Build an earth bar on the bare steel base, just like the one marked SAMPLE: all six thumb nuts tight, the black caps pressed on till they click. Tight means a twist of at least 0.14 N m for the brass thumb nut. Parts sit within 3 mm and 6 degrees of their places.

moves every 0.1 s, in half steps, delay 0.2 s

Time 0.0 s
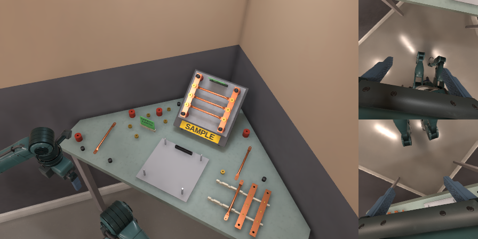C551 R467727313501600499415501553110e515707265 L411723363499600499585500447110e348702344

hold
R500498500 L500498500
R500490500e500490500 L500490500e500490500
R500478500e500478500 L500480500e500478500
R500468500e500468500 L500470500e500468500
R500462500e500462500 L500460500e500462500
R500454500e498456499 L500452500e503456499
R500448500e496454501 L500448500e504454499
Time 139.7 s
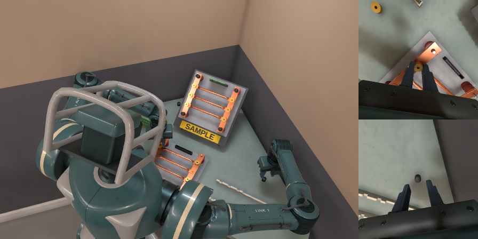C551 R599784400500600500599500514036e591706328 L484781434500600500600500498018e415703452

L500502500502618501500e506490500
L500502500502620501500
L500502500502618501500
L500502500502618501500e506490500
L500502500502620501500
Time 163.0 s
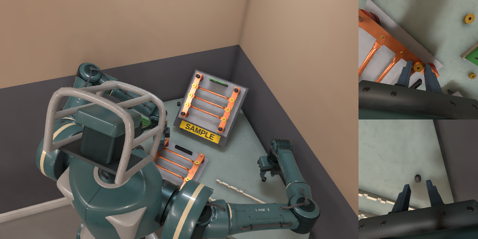C551 R600784400500600500599500514036e591706328 L484782434500600500491500600028e420692452

L499500502498380499500e496506501
L500500500498380499500
L500500500500382500500
L500502500500380500500e498508499
L500500500500380500500
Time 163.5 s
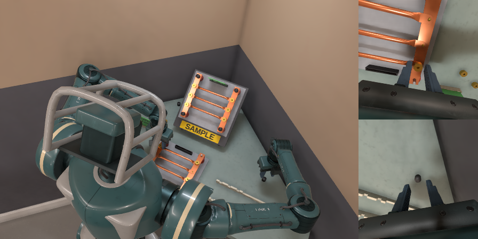C551 R599784400500600500599500514036e591705328 L484782434500600499408501539028e419694452

L501500498498380499500e500506500
L500500500498382499500
L500500500498380499500
L500500500500380500500e496506501
L500500500500382500500
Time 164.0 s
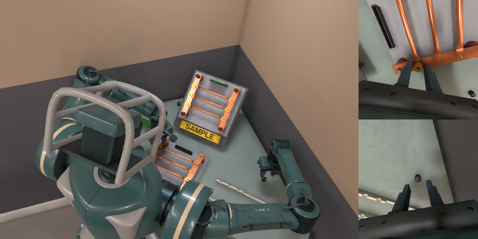C551 R600784400500600500599500514036e591706328 L484782434500600500424500435028e418696452

L500500500500380500500
L500500500498380499500e494510500
L500500500499382497500
L500500500499382497500e498506499
L498502499498380499500
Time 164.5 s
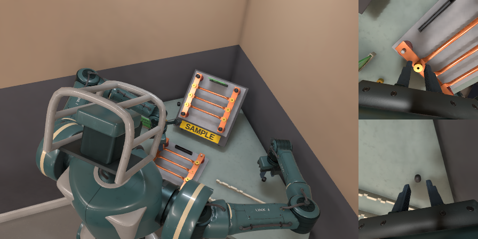C551 R599784400500600500599500514036e591706328 L484782434500600500525500403028e417699452

L500500500498380499500
L500500500500380500500e498512499
L500500500500382500500
L500500500498382499500e496512499
L500500500498380499500
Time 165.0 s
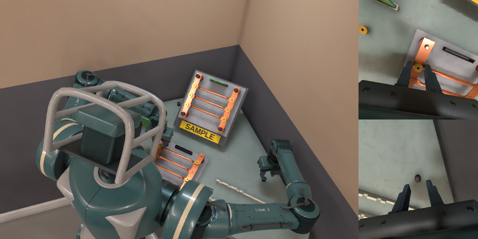C551 R599784400500600500599500514036e591706328 L484782434500600500598500479028e416702452

L500500500498380499500e496512499
L500500500500388500472
L499500502500430500500
L500500500500474500500
hold
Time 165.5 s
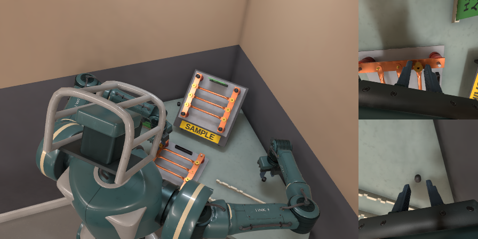C551 R599784400500600500599500514036e591706328 L484782434500600500564500577025e415705452

L500500500500508500500
L500500500500548500500
L500500500500590500500e504488501
L500500500502610501500
L500500500502612501500e506482502
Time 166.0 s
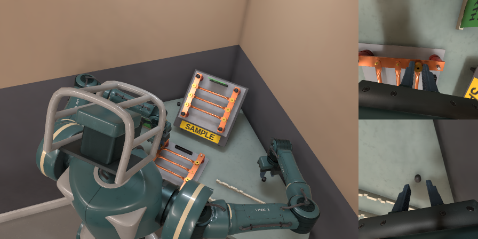C551 R600784400500600500599500514036e591706328 L484782434500600500566500575018e415706452

L500500500500612500500
L500500500500612500500
L500500500502612501500e504486501
L500500500502614501500
L500500500502614501500
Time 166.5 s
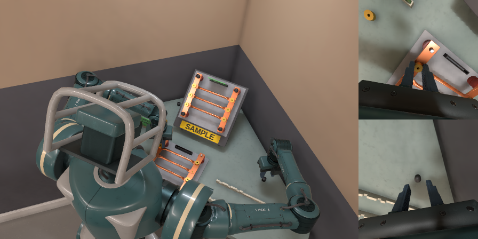C551 R600784400500600500599500514036e591706328 L484782434500600500598500482018e416702452

L500500500502614501500e506490500
L500500500502614501500
L500500500502612501500e506488500
L500500500502612501500
L500500500502614501500
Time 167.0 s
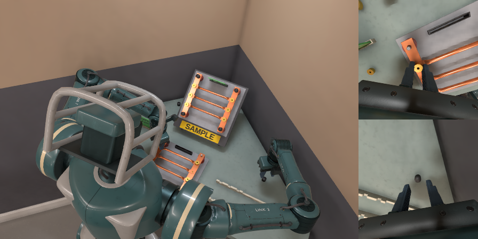C551 R600784400500600500599500514036e591706328 L485782434501600500533500406018e417699452

L500500500502614501500e508486501
L500500500502612501500
L500502500502612501500
L500502500502610501500e504492499
L500502500502594501500
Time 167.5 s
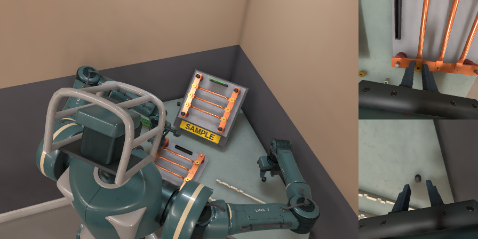C551 R599784400500600500599500514036e591706328 L484782434501600499435500424018e418696452

L500500500502572501500
L500500500500472500500
hold
hold
hold
